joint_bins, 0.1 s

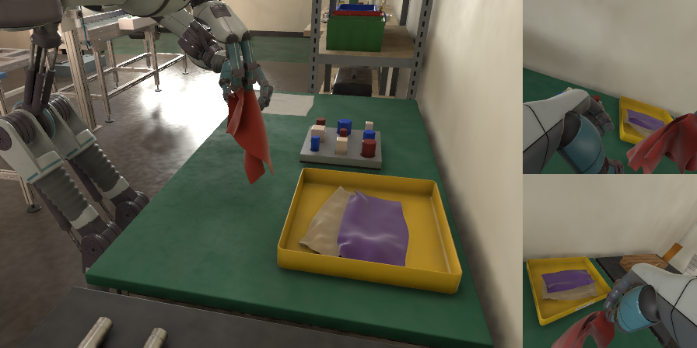R joints 116 50 -92 134 -124 115 -48, 595 -199 1067, 14 0 -99, 59 -81 8, 0, tips 21 67 148, 32 81 154, 6 66 151. L joints 63 41 -66 139 5 -74 121, 567 -47 974, 28 -71 -65, -93 -36 -2, 54, tips 21 -20 153, 30 -95 155, 6 -96 155. Torso joints 470. Base. Camera 840 -1034 1303, -20 86 -47, 97 23 0

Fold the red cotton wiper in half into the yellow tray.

132 127 125 128 132 127 132 0 128 128 128 128 128 128 128 128 128 127 127 128 129 125 127 130 117 128 128 128 128 128 128 128 128 128 127 128 128 128
